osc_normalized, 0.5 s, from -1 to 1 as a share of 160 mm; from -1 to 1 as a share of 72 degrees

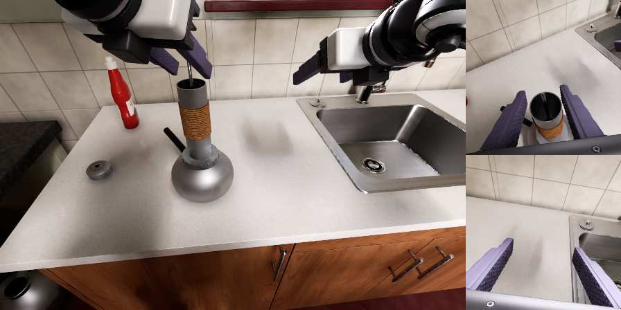R 557 -279 246, 82 -6 -57, -7 -100 0, 92. L 532 -10 290, 68 -35 -64, -46 -89 1, 52. Base. Camera 153 -15 417, 74 -14 -66, -18 -98 0

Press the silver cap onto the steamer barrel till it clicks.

[0.000, 0.000, 0.000, 0.000, 0.000, 0.000, -0.44, -0.154, 0.415, 0.093, 0.001, -0.009, 0.076, -0.45, 0.000, 0.000, 0.000]
